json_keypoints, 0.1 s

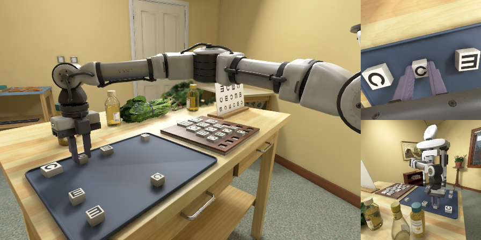R 830 236 26, 0 0 -100, 1 -100 0, 24. Base. Camera 284 430 288, 63 -72 -29, -75 -66 1
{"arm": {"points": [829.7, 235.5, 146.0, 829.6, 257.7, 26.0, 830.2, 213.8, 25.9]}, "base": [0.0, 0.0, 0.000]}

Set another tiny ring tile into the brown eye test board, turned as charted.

{"arm": {"points": [827.9, 231.9, 160.2, 828.0, 242.2, 40.2, 828.1, 222.2, 40.2]}}
